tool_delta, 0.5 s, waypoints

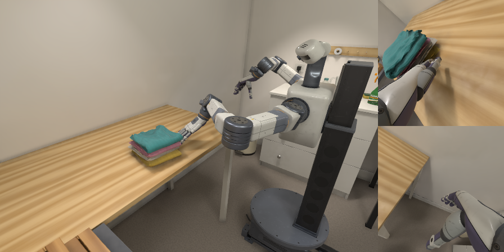R 342 384 1296, -8 99 -6, -66 -1 75, 96, tips 15 -12 123, 21 106 124, 4 106 125, -13 107 121, -28 103 103. L 24 528 949, 8 100 2, 96 -8 27, 29, tips 56 -104 74, 26 -144 97, 5 -153 103, -17 -145 97, -40 -123 85. Base. Camera 1315, 0 42 91, 100 -1 0

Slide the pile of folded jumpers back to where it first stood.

R500500500t500500500i500501500m500500500r500500500l500501500 L488472506507500501501m499498498r500500501l500500500 B500500500
